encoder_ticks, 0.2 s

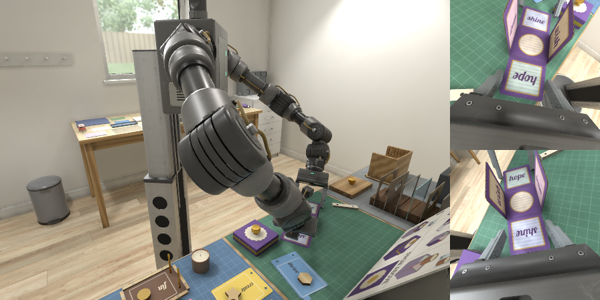R joints 43 64 -96 104 -13 3 -138, 393 -279 33, 25 65 -71, 93 -36 0, 81. L joints 54 2 -87 54 -50 12 -158, 462 -98 16, -24 -65 -72, -94 34 0, 86. Torso joints 876. Base. Camera 242 -913 524, -11 93 -35, 99 11 -1
2542,2775,959,3229,1905,2083,478,81,2665,2071,1057,2659,1474,2183,253,86,876,0,0,2048

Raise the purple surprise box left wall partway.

2540,2769,954,3213,1896,2074,472,99,2665,2070,1056,2657,1475,2183,252,82,876,0,0,2048
